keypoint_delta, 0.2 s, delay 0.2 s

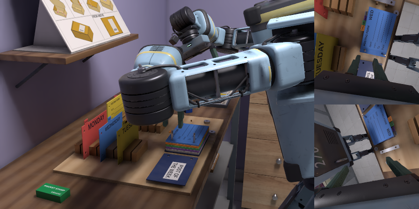R 161 291 1244, 34 85 -41, -75 51 42, 110. L 46 393 1034, 7 97 22, 95 0 -32, 37. Base. Camera 1357, 0 31 95, 100 0 0

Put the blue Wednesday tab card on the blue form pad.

R489480423486549541459498538 L437502416501472571544473557 B500500500
